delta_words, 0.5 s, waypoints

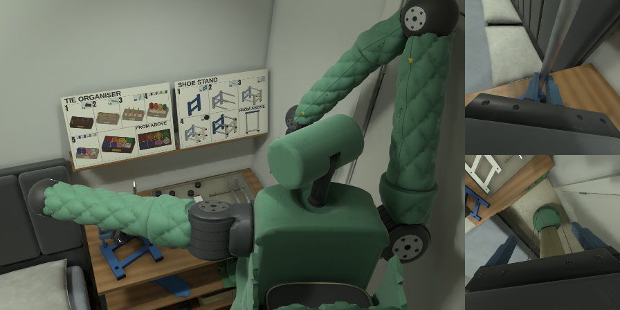R 260 998 1143, 0 100 0, 100 0 4, 110. L -435 1480 1228, -86 49 12, 13 0 99, 15. Base. Camera 1579, 4 64 77, 100 -7 0

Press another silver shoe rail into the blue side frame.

R right 0 tipaway 0 L down 2 tipaway 0 close 15
